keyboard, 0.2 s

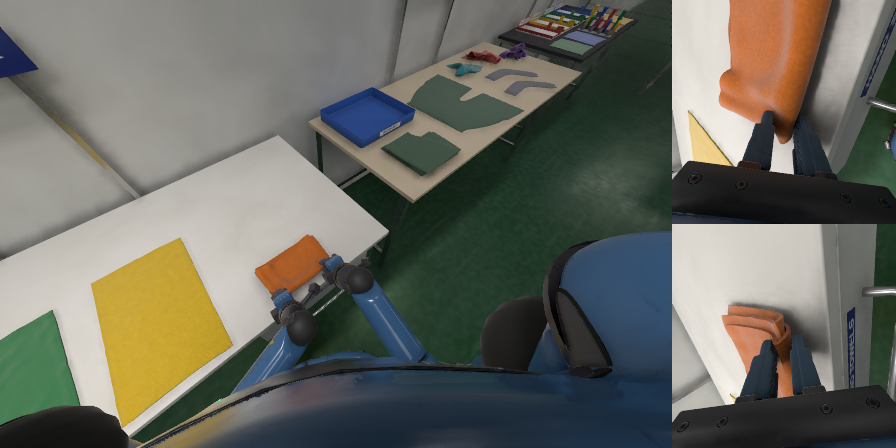R -36 749 349, -43 72 54, 45 69 -56, 19. L -175 748 239, -43 72 55, 44 69 -57, 24. Base. Head -12 55. Camera 1596, 0 82 57, 100 0 0

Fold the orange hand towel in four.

R> d6 r2 s7 z8 L> d6 r1 s6 z3
